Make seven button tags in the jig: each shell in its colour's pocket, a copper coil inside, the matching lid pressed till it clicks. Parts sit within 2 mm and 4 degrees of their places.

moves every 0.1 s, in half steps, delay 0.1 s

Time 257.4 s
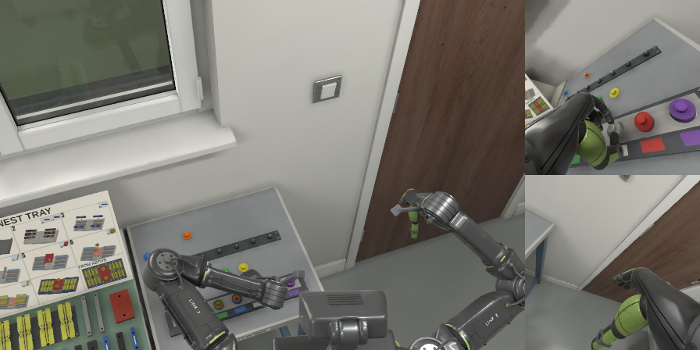C552 R608844480500600500492500600096t515488623i521606624m504606625r487607622l472604602e667834421 L501898451497600505556505417010t518471607i519439609m507455563r490457556l478458551e444827429

L491472503500502500500i499496499m500500506r500501505l500501504
L468466511500508500500m500500506r500501503l500501503
L442466520500514500500t500499500m500501505r500500502l501502504
L417476530500518500500r500500502
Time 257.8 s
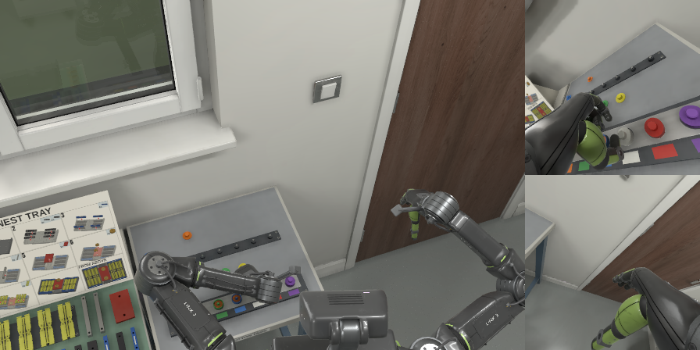C552 R608844480500600500492500600096t515488623i521606624m504606625r487607622l472604602e667834421 L494892454497600504551505414014t517473607i518433608m507456572r490459562l478460556e435823420

L402488535500520500500m500500502r500500502l501501503
L398496539500520500500r500500502e423528383
L398498539502520500500i500501500r500500502e441528388
L400498539502520500500l500500501
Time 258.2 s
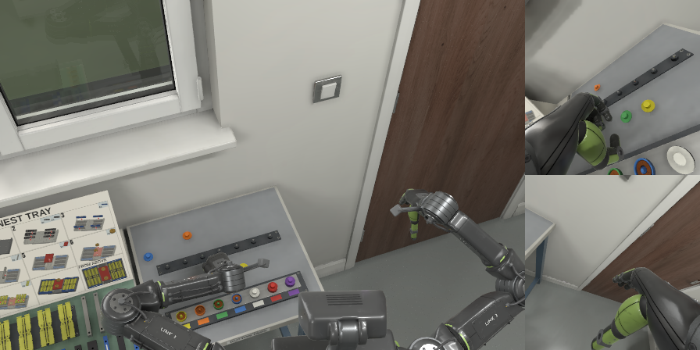C552 R608844480500600500492500600096t515488623i521606624m504606625r487607622l472604602e667834421 L475890461498600504540505408013t517473607i518433608m507456574r490459564l479461559e422827401

L400498539500520500500r500501501
L398498539500520500500r500501501
L400498539502520500500
L400500539502520500500
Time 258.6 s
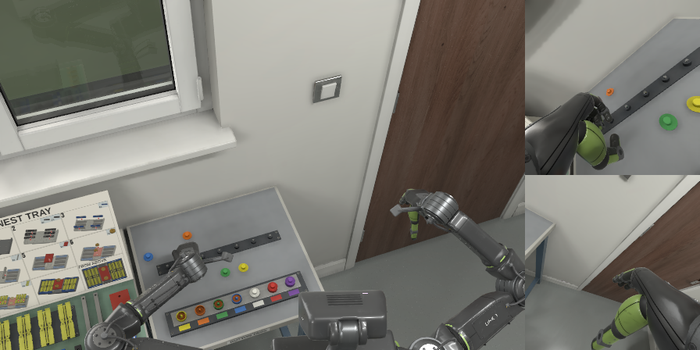C552 R608844480500600500492500600096t515488623i521606624m504606625r487607622l472604602e667834421 L453890470499600505526505404013t517473607i518434608m507456574r490460566l479461560e415834383

L400500539500520500500
L400500539500520500500
L402504539502520502500
L412518535502520502500e504492521
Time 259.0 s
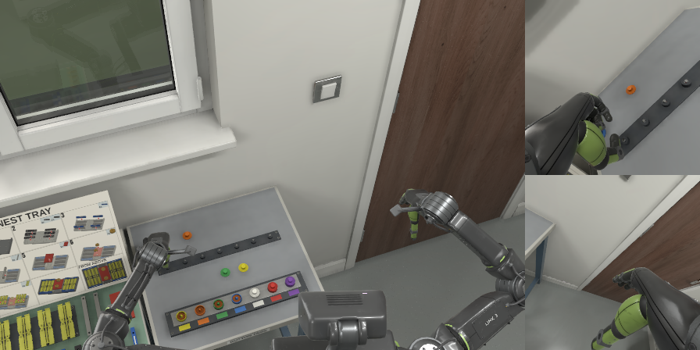C552 R608844480500600500492500600096t515488623i521606624m504606625r487607622l472604602e667834421 L429891480500600505509505401013t517473607i518434608m507456574r490460566l479461560e414836379

L426532529502518500500
L452534518502512500500
L481532505502508502500
L498516500
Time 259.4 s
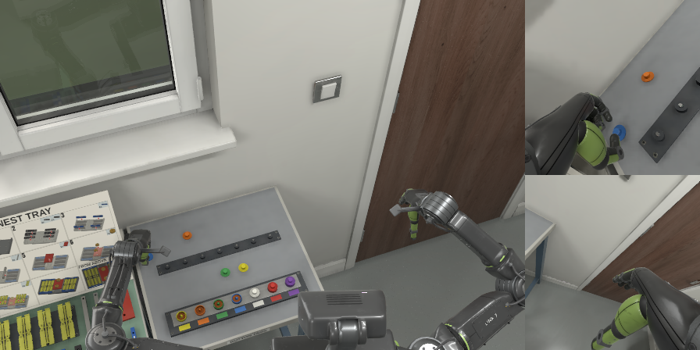C552 R608844480500600500492500600096t515488623i521606624m504606625r487607622l472604602e667834421 L417898485501600505500505400013t517473607i518434608m507456574r490460566l479461560e415836383

hold
hold
hold
hold
hold
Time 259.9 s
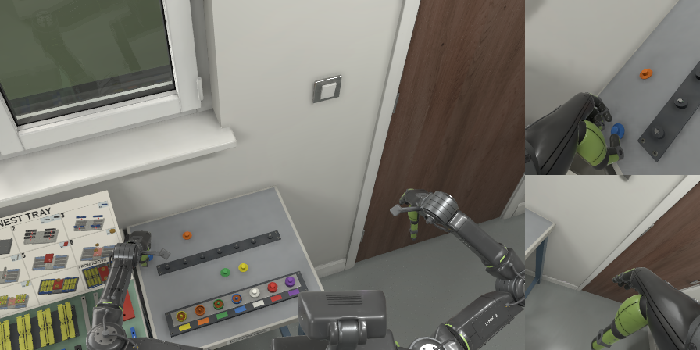C552 R608844480500600500492500600096t515488623i521606624m504606625r487607622l472604602e667834421 L417899485500600506499506400013t517473607i518434608m507456574r490460566l479461560e415836384

L502496498
L504496499
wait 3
L500504498t500495500i500505500
L500512498
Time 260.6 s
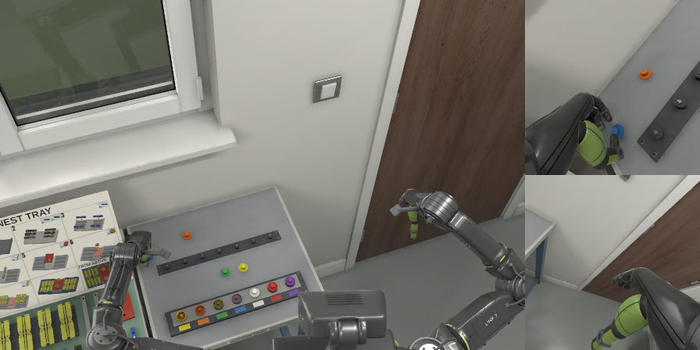C552 R608844480500600500492500600096t515488623i521606624m504606625r487607622l472604602e667834421 L418899485500600506499506400013t517473607i518434608m507456574r490460566l479461560e415836384

L500510498t501496500i501505500
L500504500t501498500i501505500
Li501505500
L500498498t500498500i500505500
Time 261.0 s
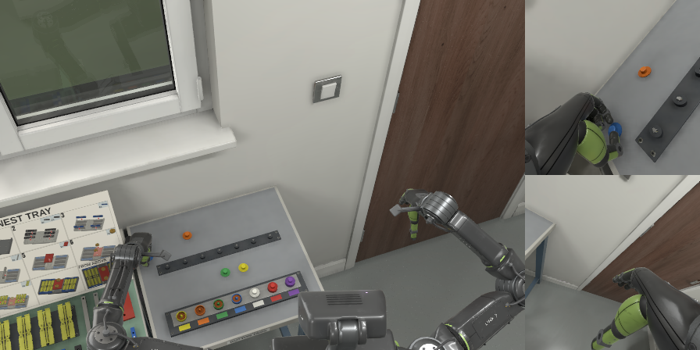C552 R608844480500600500492500600096t515488623i521606624m504606625r487607622l472604602e667834421 L418901485500600506499506400005t518468607i518440608m507456574r490460566l479461560e415836384

Lt500497500i500505500
Lt500500499i500501499
Lt500498498i500503498m500500498r500499498l500499498
L500496498m500500497r500500497l501500497
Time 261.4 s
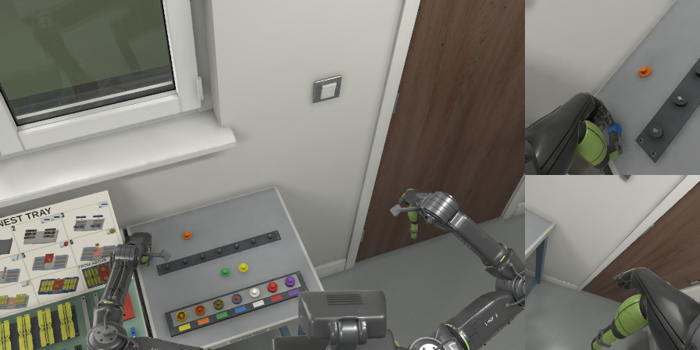C552 R608844480500600500492500600096t515488623i521606624m504606625r487607622l472604602e667834421 L418901485500600506499506400003t518467607i518443609m507456574r490460566l479461560e415836384

L502482498500502500500t500496498i500504498m500500497l501500497
L505464497500506500500i501504498m500500497r500500497l501499497
L522446488500516500500m500500497r500500497l500499498
L545438477500526500500m500500497l500499498
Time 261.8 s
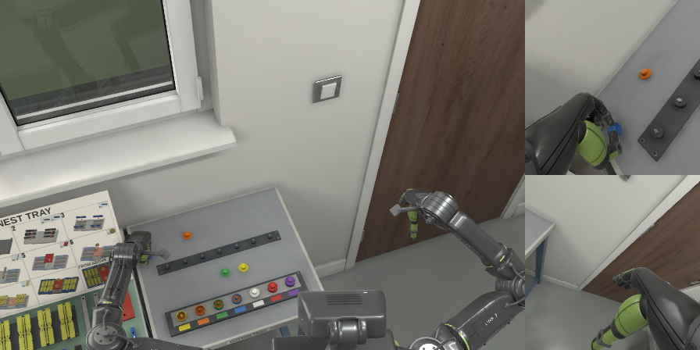C552 R608844480500600500492500600096t515488623i521606624m504606625r487607622l472604602e667834421 L418897484500600505495505400003t518467607i518442608m507456570r490460562l479460556e415836382

L570450462500530500500m500500497r500499498
L590470451500534500500
L599486446500536500500
L601494445498536498500
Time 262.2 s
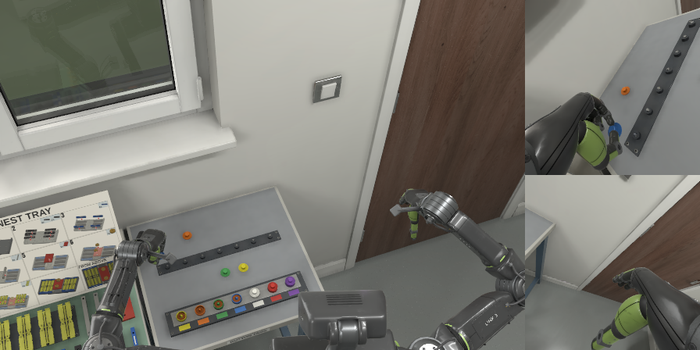C552 R608844480500600500492500600096t515488623i521606624m504606625r487607622l472604602e667834421 L434888476501600506472506404003t518467607i519442608m507456567r490459560l479460554e414838375

L601498445498536498500
L601498445498536498500
L601498445498534500500
L599500444500534500500
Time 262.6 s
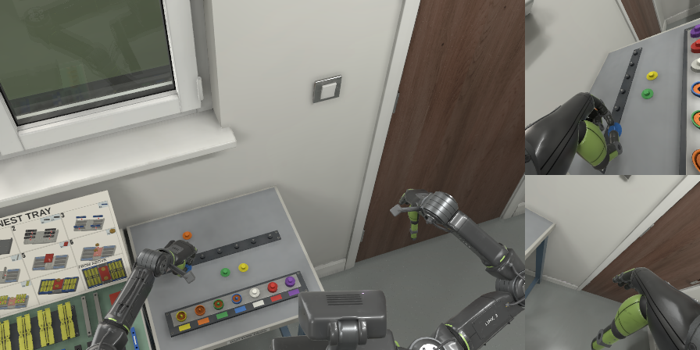C552 R608844480500600500492500600096t515488623i521606624m504606625r487607622l472604602e667834421 L453888466502600505450505413003t518467607i519442608m507456567r490459560l479460554e413839372

L599500446500536498500
L599502446498536498500e503488515
L594508450498534498500e504484523
L585516454500530498500
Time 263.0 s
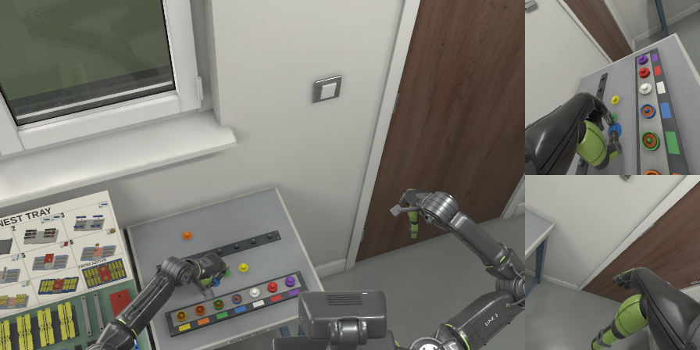C552 R608843480500600500492500600096t515488623i521606624m504606625r487607622l472604602e667833421 L478888452503600504427505432003t518467607i519442608m507456567r490459560l479460554e414837375

L557524467500522500500
L527524485500516500500
L509516495
hold
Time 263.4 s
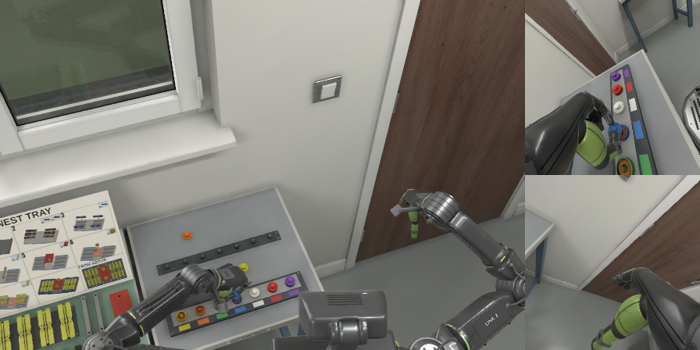C552 R608844480500600500492500600096t515488623i521606624m504606625r487607622l472604602e667834421 L488893447504600503418505443003t518467607i519442608m507456567r490459560l479460554e414836379

L500498498
hold
L500498500t500496498i501506497r500499499l500499499
L500504500t500494497i501507496m500500498r500499498
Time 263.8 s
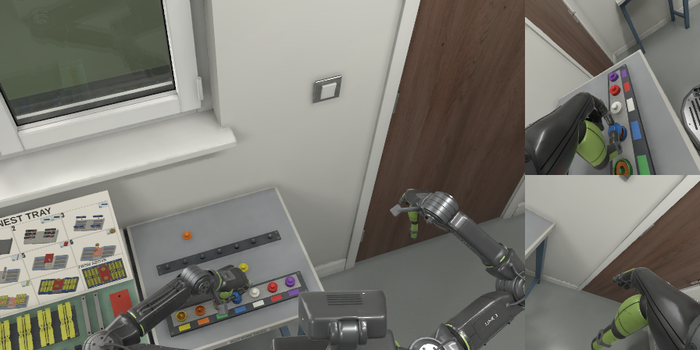C552 R608844480500600500492500600096t515488623i521606624m504606625r487607622l472604602e667834421 L488894447504600503418505444003t518467607i519442608m507456567r490459560l479460554e414836379

L500510498l500499498
L498508498m500500497r499499498
L498506498m500499498r499499498l500499498
L500510500
